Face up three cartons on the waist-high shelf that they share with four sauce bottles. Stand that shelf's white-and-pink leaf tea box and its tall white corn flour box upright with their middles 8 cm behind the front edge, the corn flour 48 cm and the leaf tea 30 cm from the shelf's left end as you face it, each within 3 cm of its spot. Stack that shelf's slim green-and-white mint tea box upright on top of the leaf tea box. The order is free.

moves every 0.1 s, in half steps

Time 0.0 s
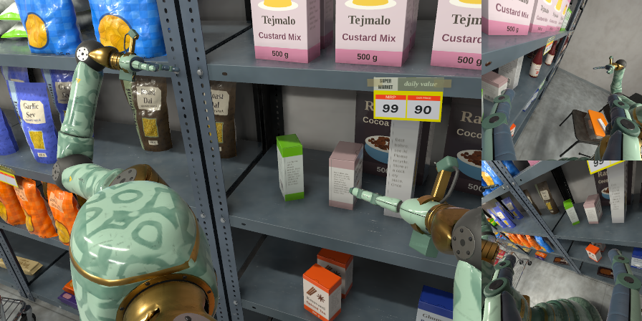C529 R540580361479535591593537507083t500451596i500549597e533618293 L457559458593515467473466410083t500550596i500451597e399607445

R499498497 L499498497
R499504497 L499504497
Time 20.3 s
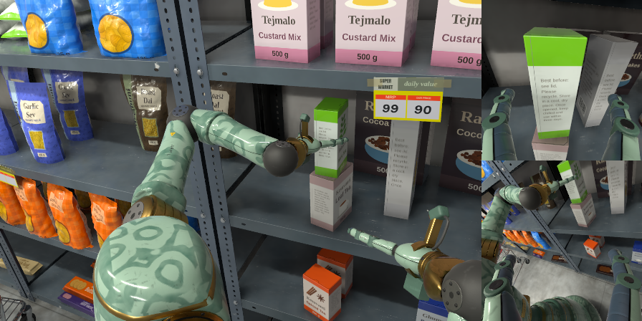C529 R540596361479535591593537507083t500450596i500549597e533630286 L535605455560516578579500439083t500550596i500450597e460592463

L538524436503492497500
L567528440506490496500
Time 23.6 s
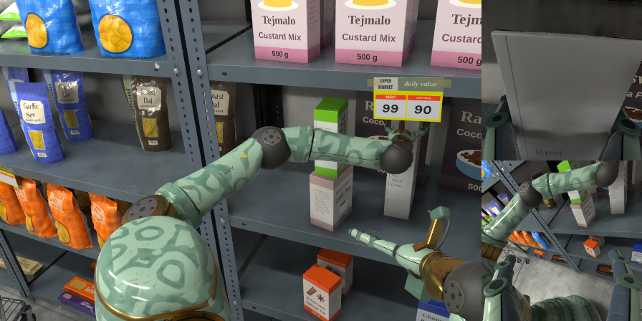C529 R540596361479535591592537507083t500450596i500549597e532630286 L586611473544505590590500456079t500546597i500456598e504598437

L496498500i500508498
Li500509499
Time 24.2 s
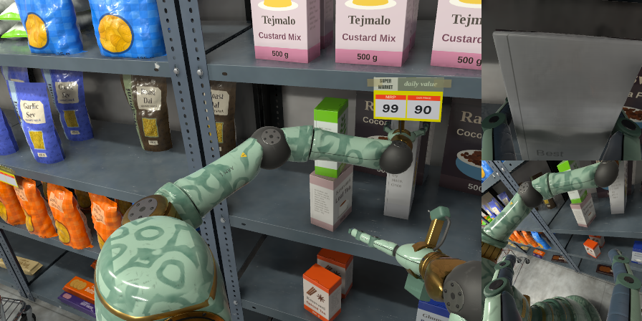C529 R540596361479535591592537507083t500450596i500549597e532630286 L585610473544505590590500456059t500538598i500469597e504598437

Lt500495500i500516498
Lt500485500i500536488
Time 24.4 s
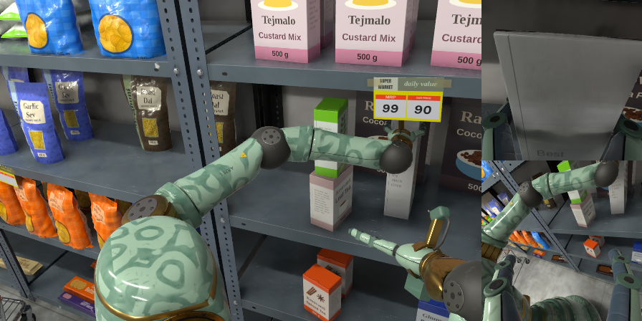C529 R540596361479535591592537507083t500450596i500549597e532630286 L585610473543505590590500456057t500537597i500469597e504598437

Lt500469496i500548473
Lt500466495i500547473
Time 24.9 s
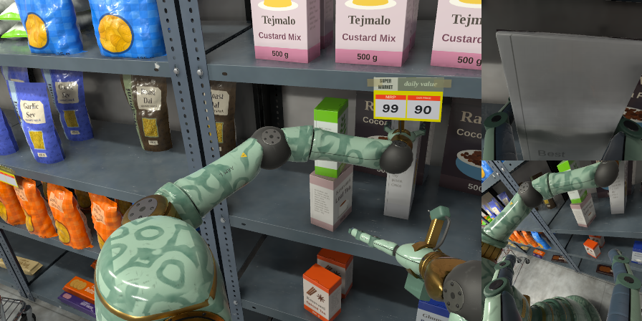C529 R540596361479535591592537507083t500450596i500549597e532630286 L585610473543505590590500457054t500536597i500471597e504598437

Lt500474496i500540483
Lt500477497i500537485
Lt500481499i500534489
Lt500483499i500531491
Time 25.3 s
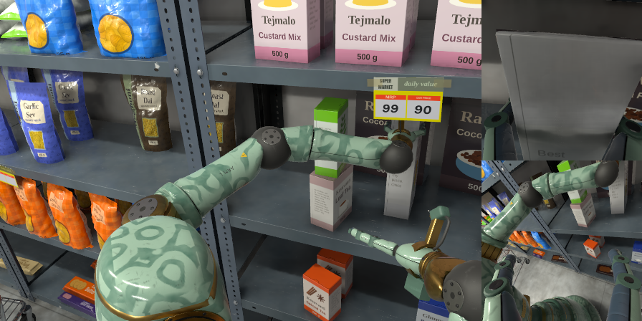C529 R540596361479535591592537507083t500450596i500549597e532630286 L585610473543505590590500457055t500537596i500471597e504598437

Lt500485500i500528492
Lt500486500i500527493
L497492492t500485500
L495486485t500484500i500528492
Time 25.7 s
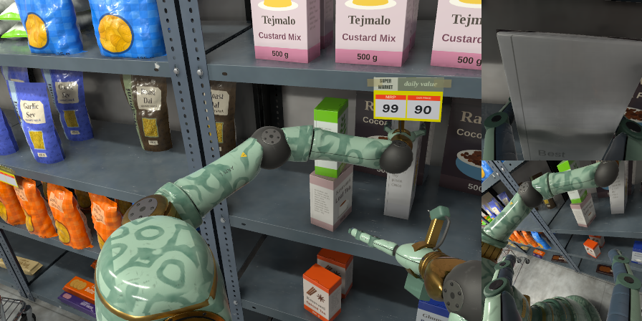C529 R540596361479535591592537507083t500450596i500549597e532630286 L585610473543505590590500457055t500537596i500471597e504598437

L494484472t500483499i500531490
L491484462i500530491
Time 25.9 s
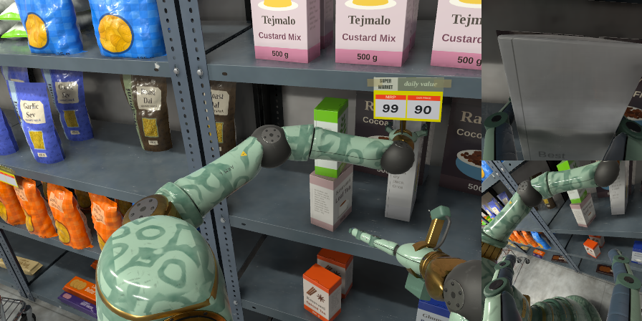C529 R540596361479535591592538507083t500450596i500549597e532630286 L585610470543505590590500457055t500537596i500471597e504597437

L489488446500502500500
L487490435i500528492
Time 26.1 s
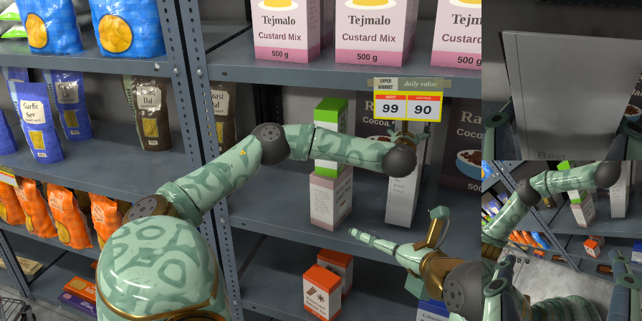C529 R540596361479535591592537507083t500450596i500549597e532630286 L585609465544506590590501456055t500537596i500471597e503595436

L485490429501502498500
L484494431
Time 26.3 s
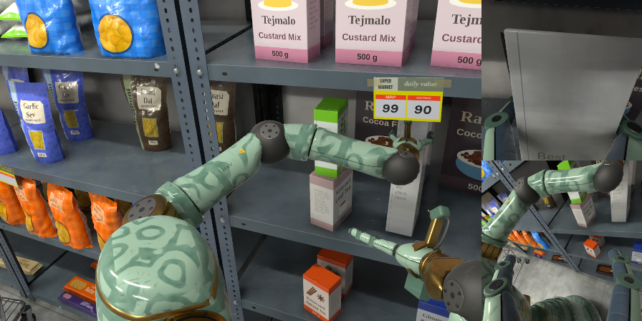C529 R540596361479535591592537507083t500450596i500549597e532630286 L584608457545505589589500455055t500537596i500471597e504593435

L484500444t500484500i500527492
L482504458i500527493
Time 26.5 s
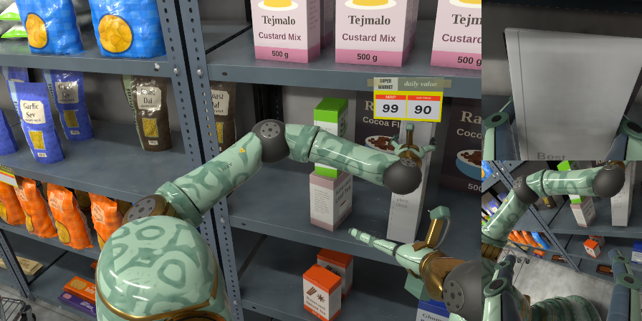C529 R540596361479535591592537507083t500450596i500549597e532630286 L583608452545505589589500455055t500537596i500471597e504593434

L484506474i500526493
L489506485
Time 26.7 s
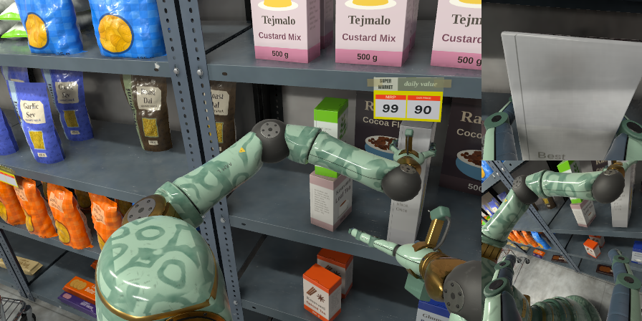C529 R540596361479535591592537507083t500450596i500549597e532630286 L581610448545505589589500455055t500537596i500471597e504592434

L492504493
hold
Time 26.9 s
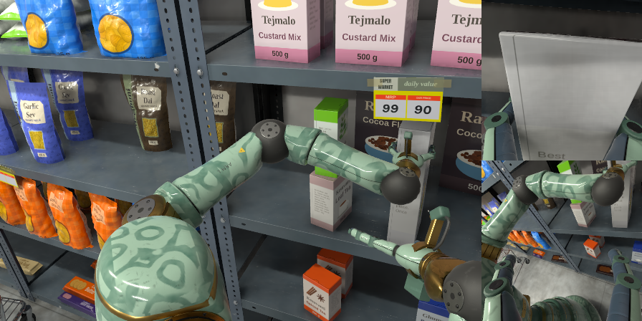C529 R540596361479535591592537507083t500450596i500549597e532630286 L580610447545505589589500455055t500537596i500471597e504592434

hold
hold
L499502502t500492501i500514498
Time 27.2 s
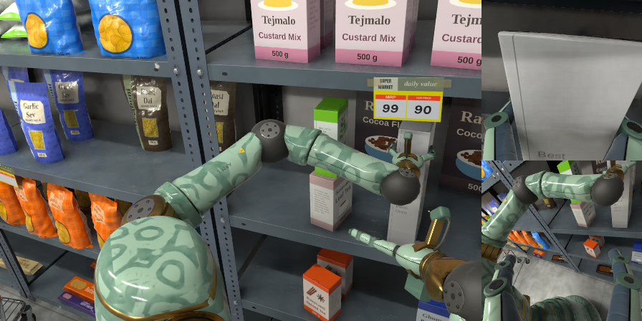C529 R540596361479535591592537507083t500450596i500549597e532630286 L580610447545505589589500455055t500537596i500471597e504593434

Lt500501500i500500501
Lt500502500i500498500
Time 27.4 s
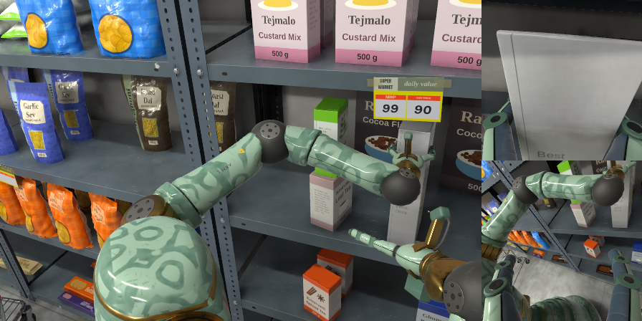C529 R540596361479535591592537507083t500450596i500549597e532630286 L580610446545505589589500455057t500538596i500470597e505593434

Lt500504500i500497500
L497500501t500509499i500489499
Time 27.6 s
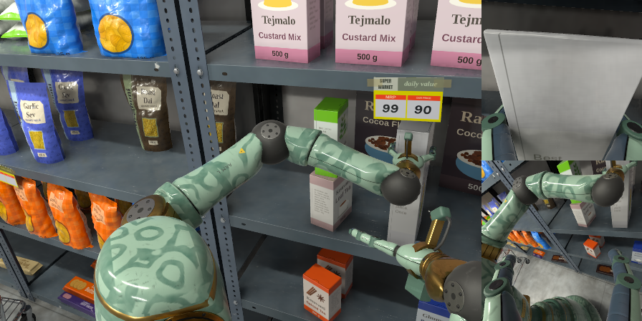C529 R540596361479535591592537507083t500450596i500549597e532631286 L580611447545505589589500455062t500539596i500467597e505593434

Lt500511500i500480499
Lt500508500
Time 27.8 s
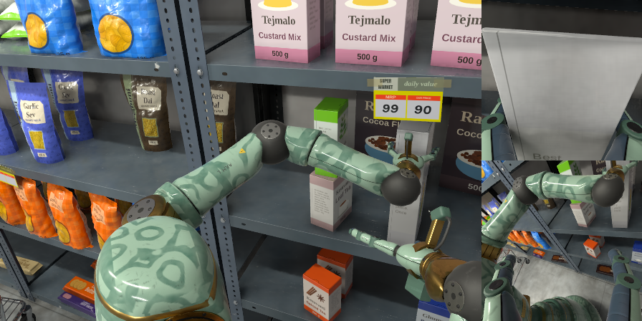C529 R540596361479535591592537507083t500450596i500549597e532630286 L580611447545505589589500455083t500548596i500452597e505593434

Li500492499
hold
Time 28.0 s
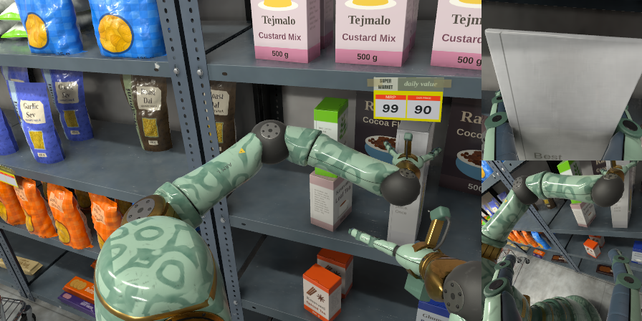C529 R540596361479535591592537507083t500450596i500549597e532630286 L580611447545505589589500455083t500550596i500446595e504593434

Li500504501
L493498495
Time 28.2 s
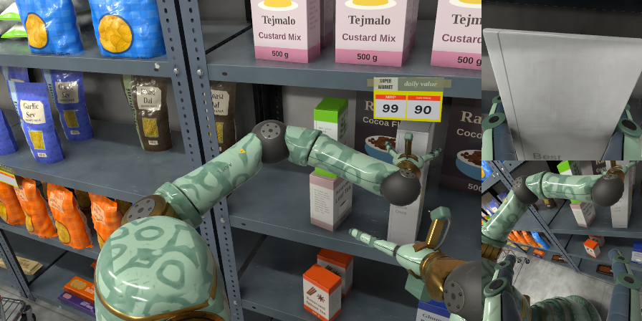C529 R540596361479535591592537507083t500450596i500549597e532630286 L580611446545505589589500455083t500550596i500450596e505593434

L489498485i500502501
L481498471
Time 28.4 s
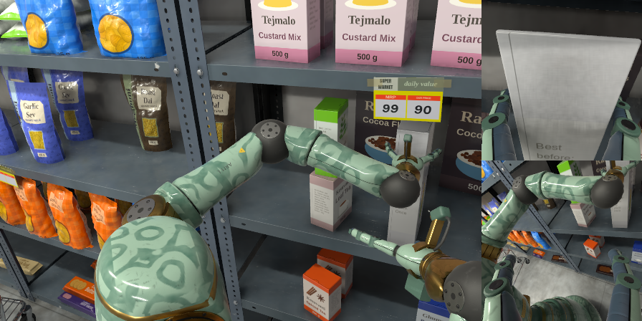C529 R540596361479535591592537507083t500450596i500549597e532630286 L579611444545505589589500455083t500550596i500450597e504592433

L472498452
L465498441500502500500e500478485
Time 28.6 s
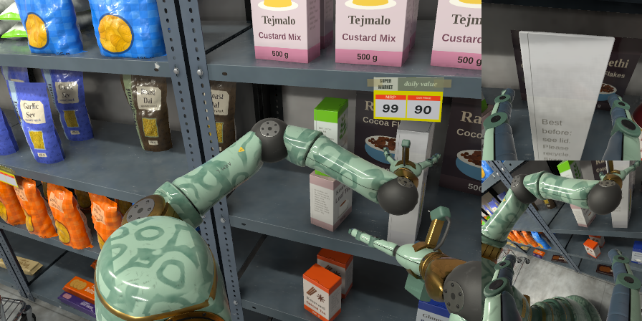C529 R540596361479535591592537507083t500450596i500549597e532630286 L576611438545505589589500455083t500550596i500451597e504591433

L461498441500508500500e499468480
L459498451500512500500e489470496
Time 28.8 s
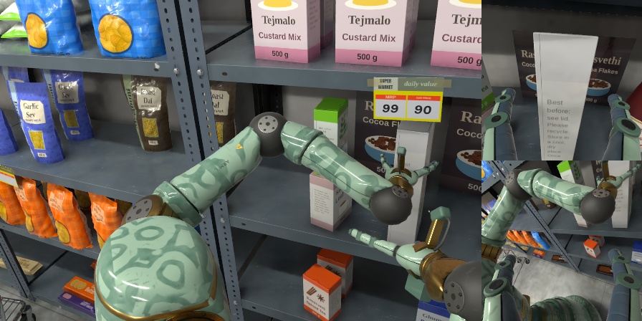C529 R540596361479535591592537507083t500450596i500549597e532630286 L572611432548505587587500452083t500550596i500451597e504588431

L458500464500520500500
L458500475500524500500
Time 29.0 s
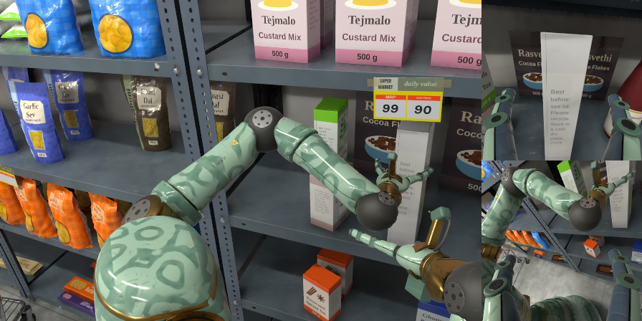C529 R540596361479535591592537507083t500450596i500549597e532630286 L568611428555505583583500445083t500550596i500451597e502585432

L461498480500524500500
L466498482498520499500
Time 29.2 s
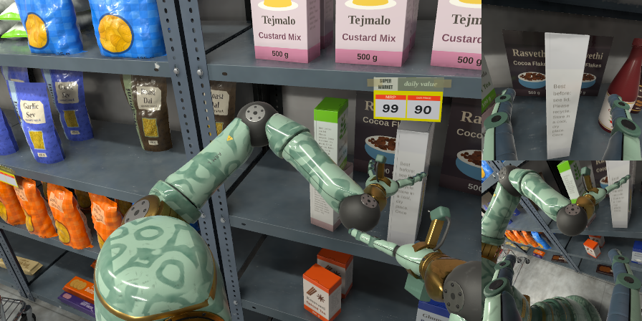C529 R540596361479535591592537507083t500450596i500549597e532630286 L565611427561505579579500439083t500550596i500451597e499583435

L475498486498514499500
L486498492500508500500
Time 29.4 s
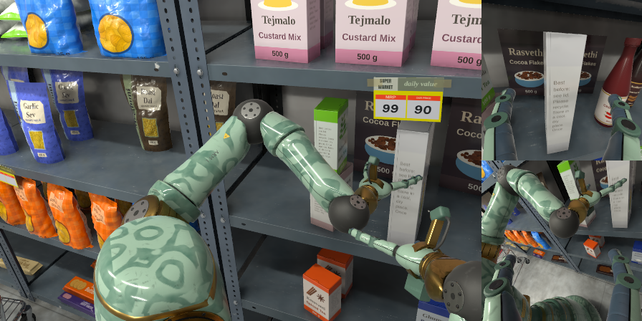C529 R540596361479535591592537507083t500450596i500549597e532630286 L562611425565505576576500435083t500550596i500451597e497583437

hold
hold
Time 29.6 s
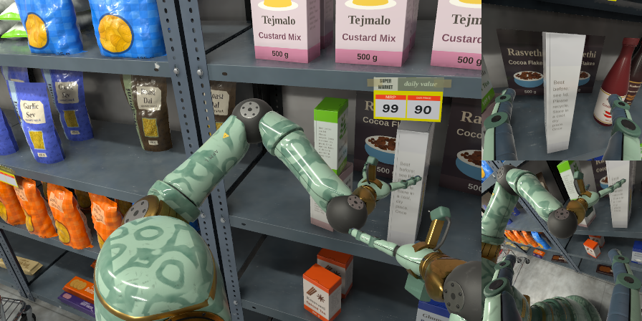C529 R540596361479535591592537507083t500450596i500549597e532630286 L562611425566505575575500434083t500550596i500451597e497582437

hold
hold
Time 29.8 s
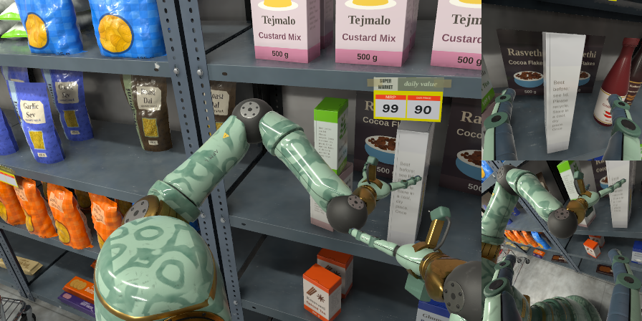C529 R540596361479535591592537507083t500450596i500549597e532630286 L562611425566505575575500434083t500550596i500451597e497582437

hold
hold
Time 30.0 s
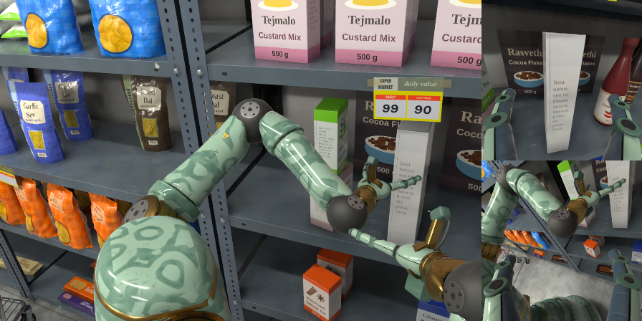C529 R540596361479535591592537507083t500450596i500549597e532630286 L562611425566505575575500434083t500550596i500451597e497582437

hold
hold
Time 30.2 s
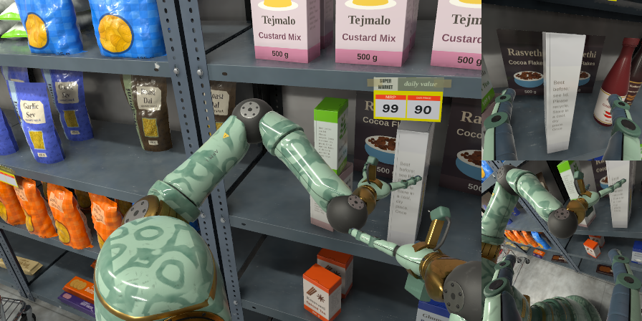C529 R540596361479535591592537507083t500450596i500549597e532630286 L562611425566505575575500434083t500550596i500451597e497582437

done
